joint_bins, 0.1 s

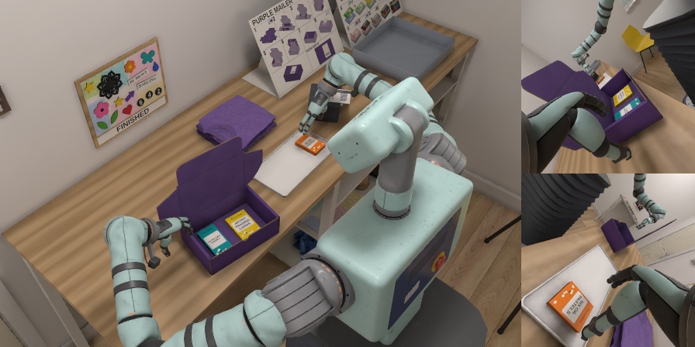R joints 43 58 -20 63 133 -107 -63, 525 -398 900, 17 1 -98, -7 100 0, 78, tips 13 -6 105, 18 84 106, 3 85 105. L joints 36 55 -22 99 127 -90 -29, 459 209 931, 2 -18 -98, -7 98 -18, 64, tips 12 -1 104, 18 -77 106, 3 -77 106. Torso joints 257. Base. Camera -201 601 1974, 47 -49 -73, -72 -69 0

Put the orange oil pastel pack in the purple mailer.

126 122 128 121 122 131 118 240 128 129 128 128 126 128 128 126 128 128 128 128 128 128 128 128 202 128 128 128 128 128 128 128 128 128 128 128 128 128
